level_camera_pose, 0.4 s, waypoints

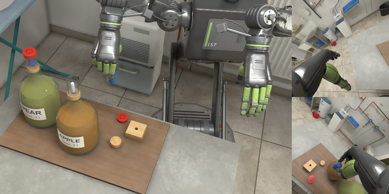R -50 734 741, 0 100 0, -11 0 -99, 9, tips 15 28 124, 15 62 125, 6 44 69, -10 41 61, -21 40 56. L 321 707 648, 0 100 0, 1 0 100, 96, tips 15 12 123, 21 -106 124, 4 -106 125, -13 -107 122, -28 -104 102. Camera 1033, 5 75 66, 100 -7 0
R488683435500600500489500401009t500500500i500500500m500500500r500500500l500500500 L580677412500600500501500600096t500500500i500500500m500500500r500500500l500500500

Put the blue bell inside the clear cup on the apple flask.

R469668432500600499463500407000t500504499i501495499
